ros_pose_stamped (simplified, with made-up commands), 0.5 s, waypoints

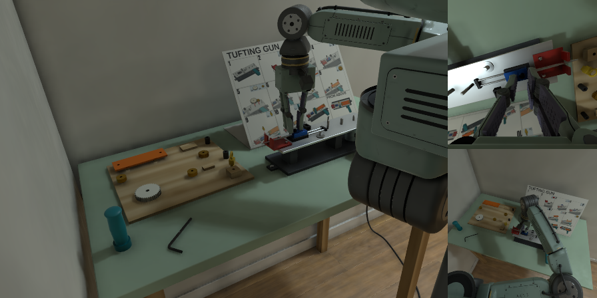R 607 -193 112, 0 1 -100, 44 90 0, 18. Base. Camera 58 382 457, 75 -48 -46, -58 -81 -9
pose: {position: {x: 0.6074, y: -0.1927, z: 0.1119}, orientation: {x: -0.223, y: -0.975, z: -0.003, w: 0.001}}
gripper: {position: 0.0175}
base: {forward: 0.0000, left: 0.0000, turn_left: 0.000}

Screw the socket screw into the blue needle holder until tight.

pose: {position: {x: 0.6065, y: -0.1861, z: 0.1128}, orientation: {x: 0.326, y: -0.945, z: 0.000, w: -0.002}}
base: {forward: 0.0000, left: -0.0001, turn_left: 0.000}
